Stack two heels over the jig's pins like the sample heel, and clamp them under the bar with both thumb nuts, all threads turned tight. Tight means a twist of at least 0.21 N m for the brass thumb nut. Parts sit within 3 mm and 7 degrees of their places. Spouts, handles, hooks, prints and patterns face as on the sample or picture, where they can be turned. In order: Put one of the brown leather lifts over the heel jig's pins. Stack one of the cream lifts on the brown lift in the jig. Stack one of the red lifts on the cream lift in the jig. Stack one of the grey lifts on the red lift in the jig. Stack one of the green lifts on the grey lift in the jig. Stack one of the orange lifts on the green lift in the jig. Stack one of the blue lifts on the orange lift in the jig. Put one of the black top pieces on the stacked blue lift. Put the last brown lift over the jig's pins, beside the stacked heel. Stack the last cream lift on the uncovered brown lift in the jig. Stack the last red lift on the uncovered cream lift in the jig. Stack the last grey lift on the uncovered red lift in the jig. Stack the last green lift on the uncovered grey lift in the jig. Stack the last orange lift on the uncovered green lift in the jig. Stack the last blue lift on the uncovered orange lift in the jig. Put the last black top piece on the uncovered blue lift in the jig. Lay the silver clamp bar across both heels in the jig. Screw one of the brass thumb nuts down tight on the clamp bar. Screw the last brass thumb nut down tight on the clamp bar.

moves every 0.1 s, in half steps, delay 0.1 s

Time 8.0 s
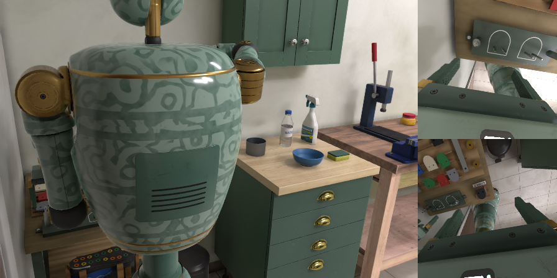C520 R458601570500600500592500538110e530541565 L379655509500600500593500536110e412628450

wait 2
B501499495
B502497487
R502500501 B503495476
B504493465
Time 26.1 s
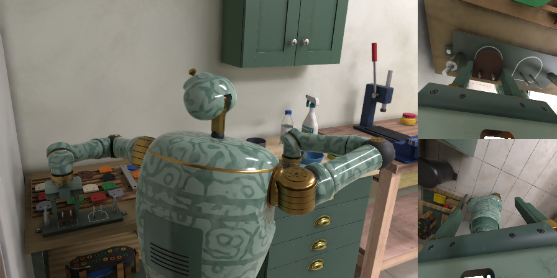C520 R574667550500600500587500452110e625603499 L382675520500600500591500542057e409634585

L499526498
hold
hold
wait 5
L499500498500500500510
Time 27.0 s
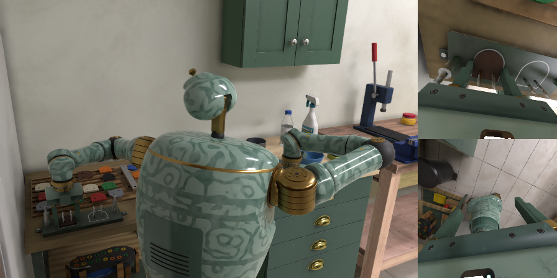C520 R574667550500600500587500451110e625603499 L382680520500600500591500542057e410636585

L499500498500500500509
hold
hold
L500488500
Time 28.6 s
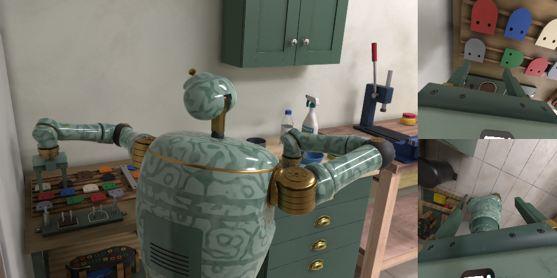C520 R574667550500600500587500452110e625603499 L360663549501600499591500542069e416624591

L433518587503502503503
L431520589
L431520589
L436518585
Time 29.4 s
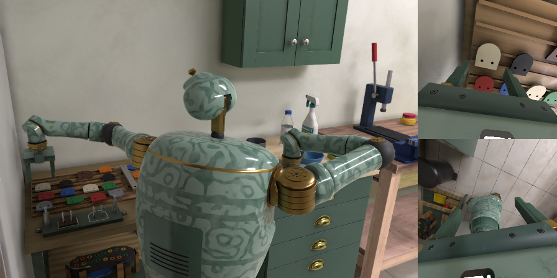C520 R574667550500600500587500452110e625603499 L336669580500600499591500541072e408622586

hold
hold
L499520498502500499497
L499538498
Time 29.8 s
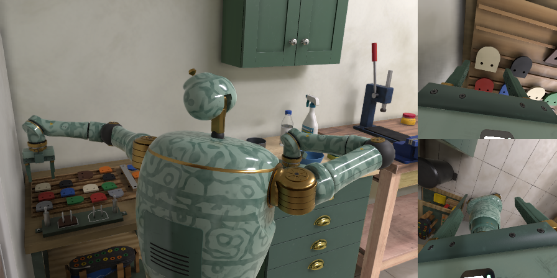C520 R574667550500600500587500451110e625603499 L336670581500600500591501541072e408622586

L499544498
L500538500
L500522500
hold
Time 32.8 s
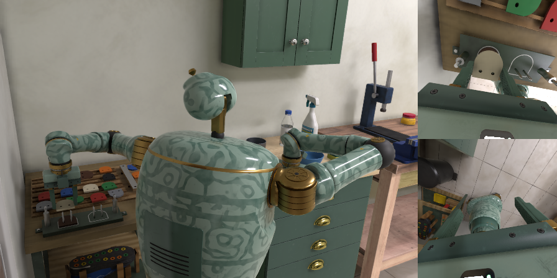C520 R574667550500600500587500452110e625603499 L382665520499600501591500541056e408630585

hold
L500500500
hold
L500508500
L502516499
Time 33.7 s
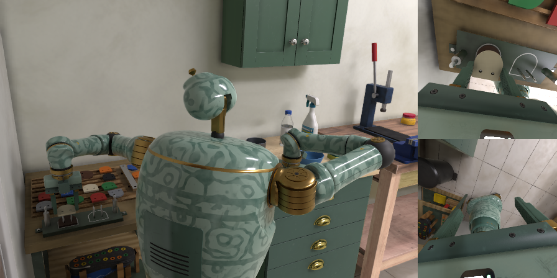C520 R574667550500600500587500452110e625603499 L382669520500600500591500541056e408632584

L499540498
L500536497e508520501
L502522499
hold
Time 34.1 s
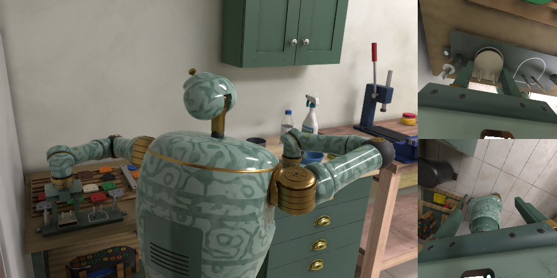C520 R574667550500600500587500452110e625603499 L382677520500600500591500541056e410635585

hold
hold
L500502500500500500510
L500502500500500500509
hold
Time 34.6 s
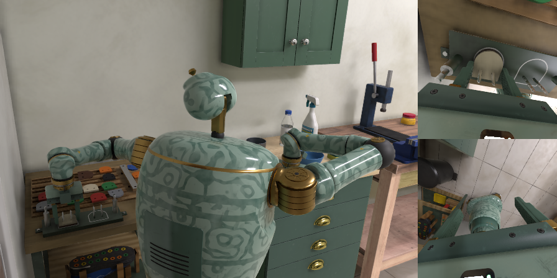C520 R574667550500600500587500451110e625603499 L382678520500600500591500541066e410636585

hold
L499482498
L500454500
L497426503
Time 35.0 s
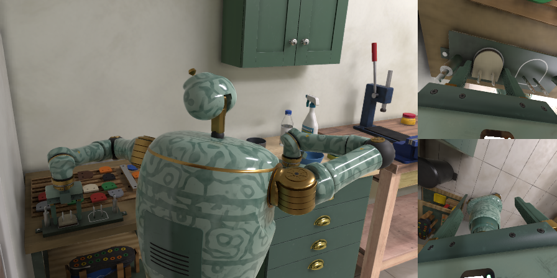C520 R574667550500600500587500452110e625603499 L382678520500600500591500541065e410635585

L491408511
L475422529502498499500
L452460555
L435496575500498500503
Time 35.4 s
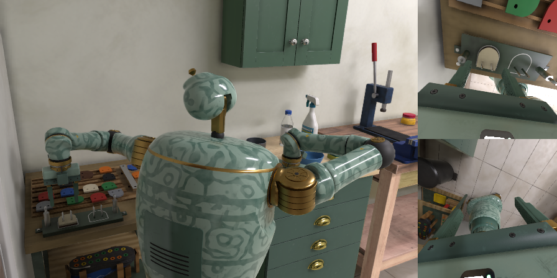C520 R574667550500600500587500452110e625603499 L381662521500600499591501541065e408628585

L429516583500496500500
L430524584501496502503
L429526583e516500510
L429526583501498502500e505500503
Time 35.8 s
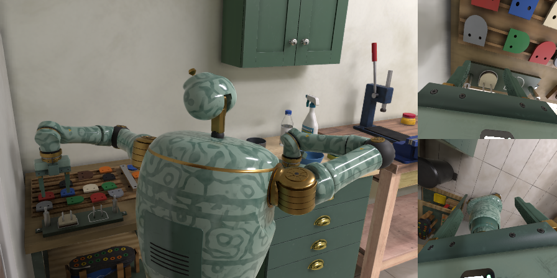C520 R574667550500600500587500452110e625603499 L366662539501600499590500544069e414626589

L430526584501498502500e500498500
L435524578501498502500
L444520567
L461514547501498502503
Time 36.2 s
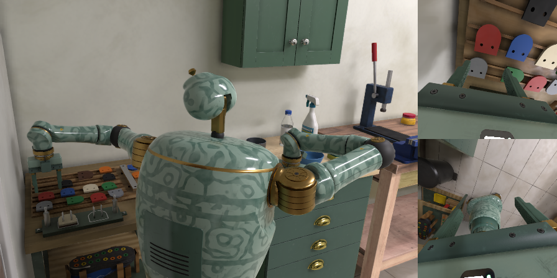C520 R574667550500600500587500452110e625603499 L352667556501600499589500545069e414625590

L480506523
L494502505
hold
hold
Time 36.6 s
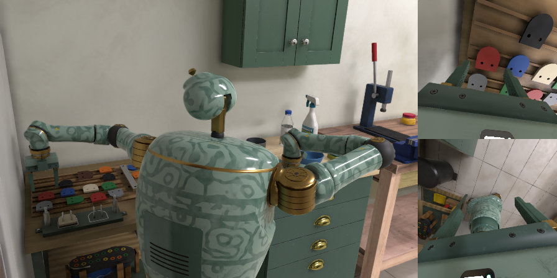C520 R574667550500600500587500451110e625603499 L347669562500600499589500546072e413625589

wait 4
L500498497
hold
hold
hold
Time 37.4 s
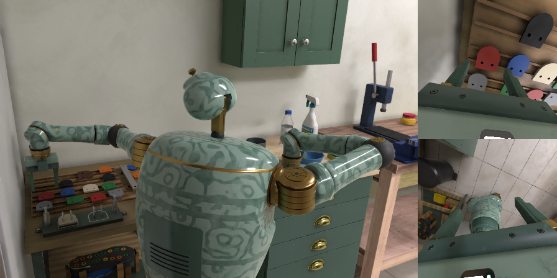C520 R574667550500600500587500452110e625603499 L347669562500600499589500546072e413625589

L499520498503502500496
L499540498
L497546500
L498538501
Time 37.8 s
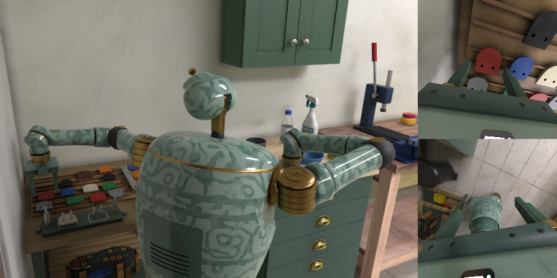C520 R574667550500600500587500452110e625603499 L347675562500600501589500545068e413626589

L500522500
hold
hold
L502500499500500500482
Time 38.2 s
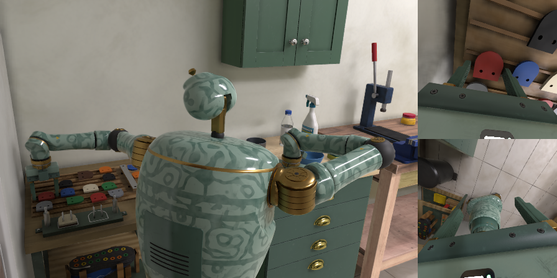C520 R574667550500600500587500452110e625603499 L347679562500600501589500545068e413629588

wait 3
L499500498500500500495
hold
hold
L500480500
L503458495
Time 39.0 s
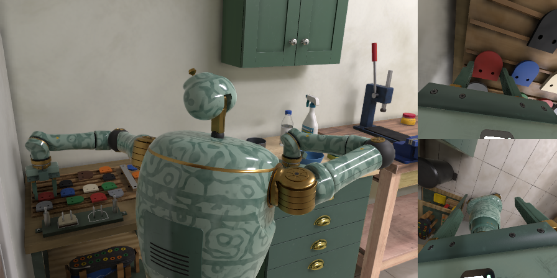C520 R574667550500600500587500451110e625603499 L347679562500600501589500545055e413629588

L519442476
L536442456
L553458439499502498500
L562478428
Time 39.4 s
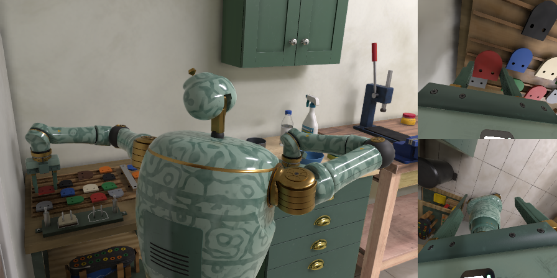C520 R574667550500600500587500452110e625603499 L351669557499600501589500545055e414625589

L565488422499502498500
L565490422499504498500e496518495
L567490421
L567492421499502498500
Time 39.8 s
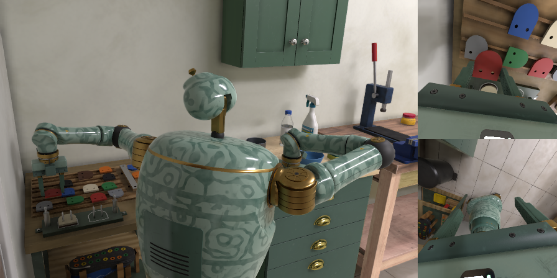C520 R574667550500600500587500452110e625603499 L364665542499600501590500543055e415626590

L565494420499502498500
L562496422499502498500
L553504436
L540512452
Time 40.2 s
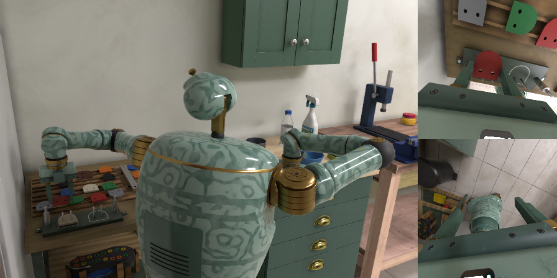C520 R574667550500600500587500452110e625603499 L377664526499600500591501542055e410629586

L522510473
L508504491
hold
hold
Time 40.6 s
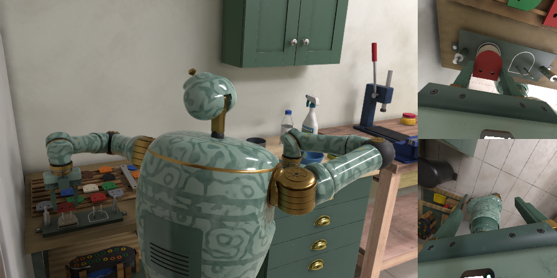C520 R574667550500600500587500451110e625603499 L382665520500600500591500542055e407630584

L500506500505500503500
L500512500510500505500
L499516498508500503500
L499516498
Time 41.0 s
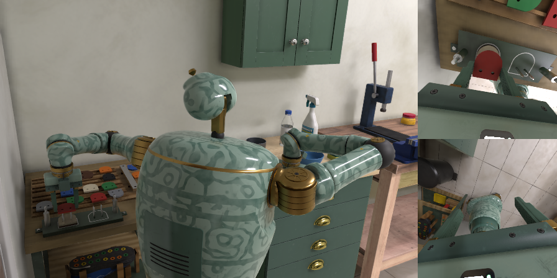C520 R574667550500600500587500452110e625603499 L382667520498600503591500542055e406629584

L500524500
L502532499
L500534497e507518502
L500530497e506520500
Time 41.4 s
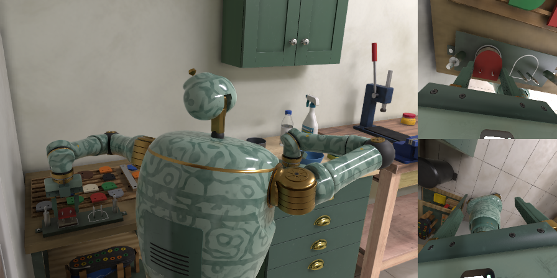C520 R574667550500600500587500451110e625603499 L382672520498600505591500542055e407630584

L500518497
hold
hold
L499500498500500500500
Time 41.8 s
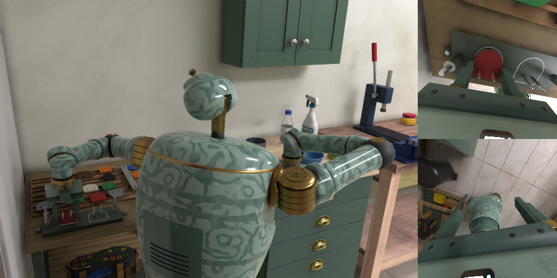C520 R574667550500600500587500452110e625603499 L382676520497600505591500542055e407633584

hold
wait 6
L500500500500500500510
L500500500500500500509
hold
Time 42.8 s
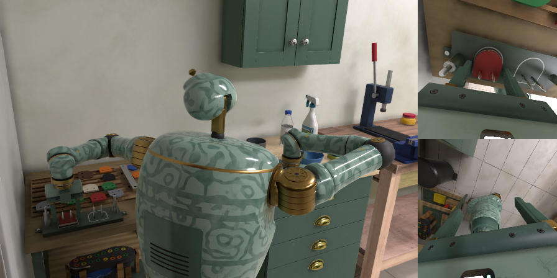C520 R574667550500600500587500452110e625603499 L382676520498600505591500542064e407633584

L500484497
L500458497
L497434503
L489418509499500498500
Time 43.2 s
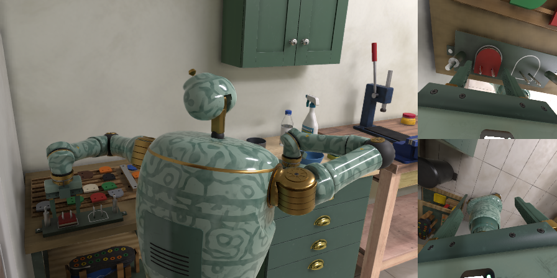C520 R574667550500600500587500452110e625603499 L382670519497600505591500542064e406631583

L468436525499500498503
L444474543499500498504
L429508556497500500500
L426524559497500500500
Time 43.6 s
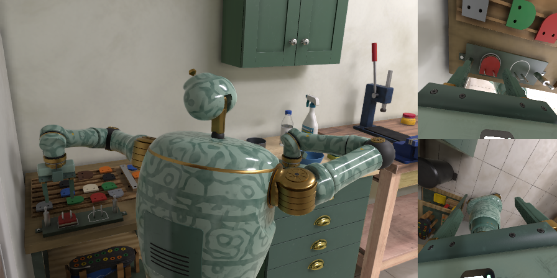C520 R574667550500600500587500452110e625603499 L374660526499600503591500542068e406626584

L426530559497500500500
L426532559499502498503
L432530553497502500500
L444526546e497510497
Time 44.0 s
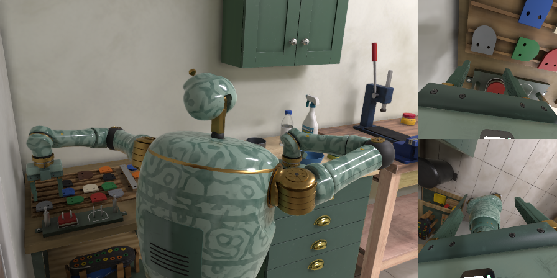C520 R574667550500600500587500452110e625603499 L359667538500600501591499541071e409626587

L462516530
L484508512
L496502501
L500500500500500500500
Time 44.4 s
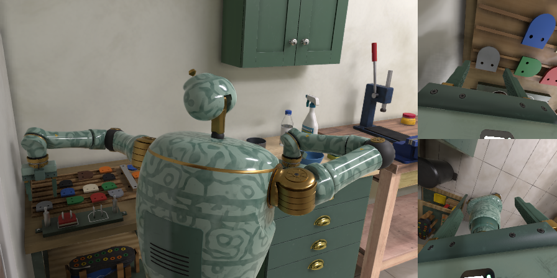C520 R574667550500600500587500452110e625603499 L353670543500600500591500541071e409628586

hold
L500500500500500500496
L499512498
L499532498
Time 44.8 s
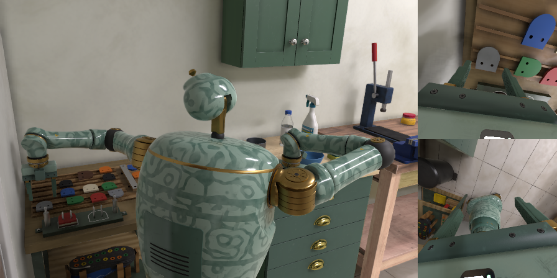C520 R574667550500600500587500451110e625603499 L353670544500600500591500541067e409628586

L500542500
L500542500
L500530500
hold
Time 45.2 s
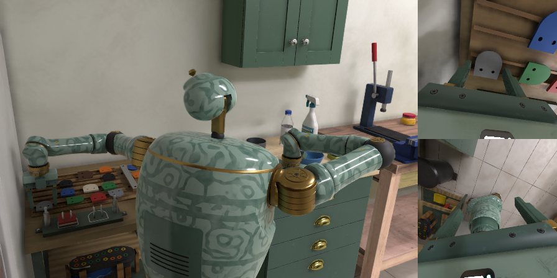C520 R574667550500600500587500452110e625603499 L353678544500600500591500541067e410631586

hold
L502498499500500500482
hold
L500500500
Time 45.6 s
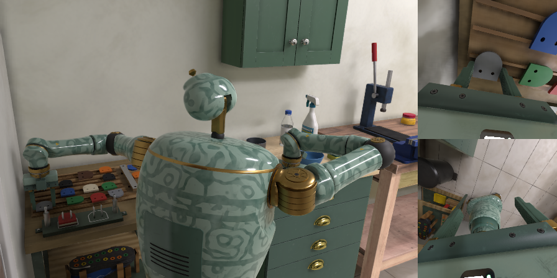C520 R574667550500600500587500451110e625603499 L353679544500600500591500541053e410632586

hold
L499500498500500500495
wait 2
L500496500
L502476499
L506452495
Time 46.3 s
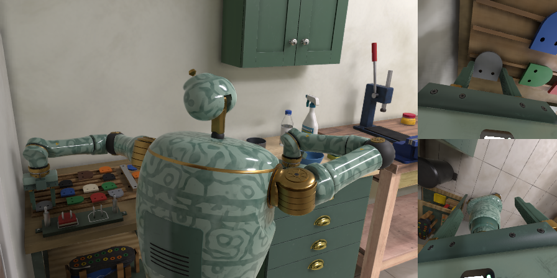C520 R574667550500600500587500452110e625603499 L353678544500600500591500541053e410631586

L523432480
L545426464
L563436448
L574450439
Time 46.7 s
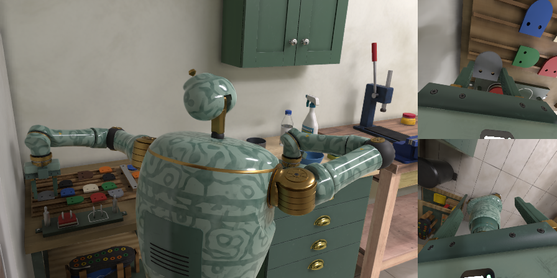C520 R574667550500600500587500452110e625603499 L359664539499600500591501541053e410627587

L580464433
L581476432
L572500440e484520485
L557522453
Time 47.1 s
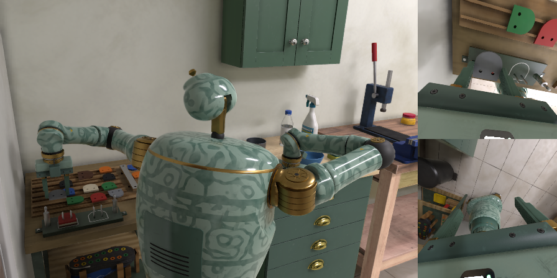C520 R574667550500600500587500452110e625603499 L375658525499600500591501541053e408626586

L536536469
L521538482
L509524492
L503508497
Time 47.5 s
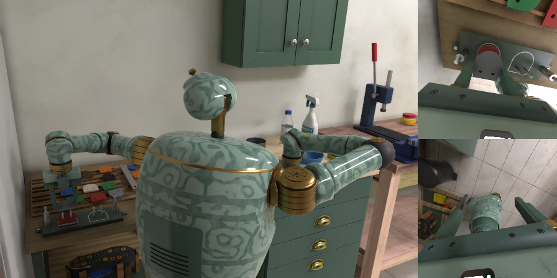C520 R574667550500600500587500451110e625603499 L382665520500600500591500541053e407630584

hold
hold
L500508500
L500518500
L499524498
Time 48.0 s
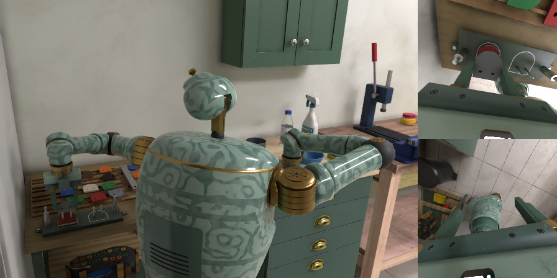C520 R574667550500600500587500452110e625603499 L382666520500600500591500541053e407631584

L499526498
L500532500
L500536500
L500524500
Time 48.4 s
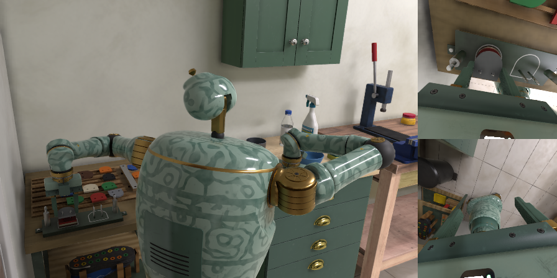C520 R574667550500600500587500452110e625603499 L382672520500600500591500541053e409633584

hold
hold
L500500497500500500510
L499500498500500500509
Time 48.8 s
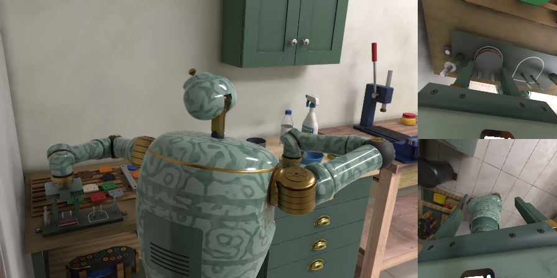C520 R574667550500600500587500451110e625603499 L382675520500600500591500541053e409634585

hold
L500500500
L502496499
L500472500
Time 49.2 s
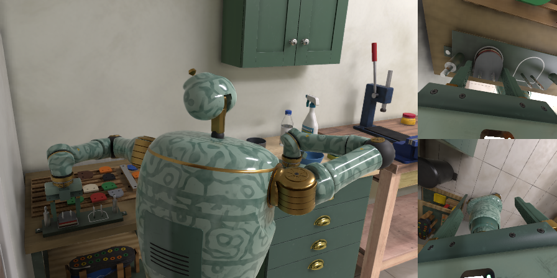C520 R574667550500600500587500451110e625603499 L382675520500600500591500541062e409634585

L500448506500500500503
L495446534
L490460564502498499505
L485486587
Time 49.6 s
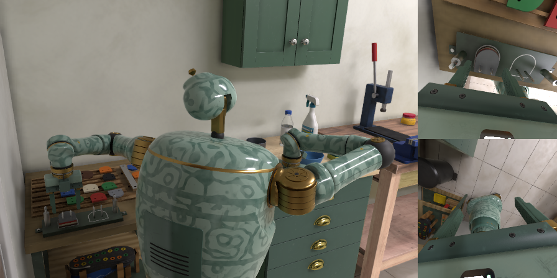C520 R574667550500600500587500452110e625603499 L382667522500600500591500541065e410631586

L485506595500498500504e575500538
L483518599
L484518598
L487516586
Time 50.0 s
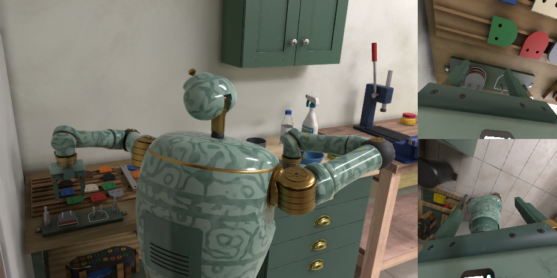C520 R574667550500600500587500452110e625603499 L379667542500600499591500542074e425630594

L489514567
L493508541
L497502515503500500503
hold
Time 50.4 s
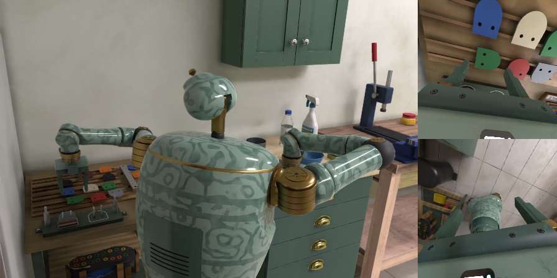C520 R574667550500600500587500452110e625603499 L377669556500600499591500542074e434629597

L499500498500500500500
hold
hold
hold
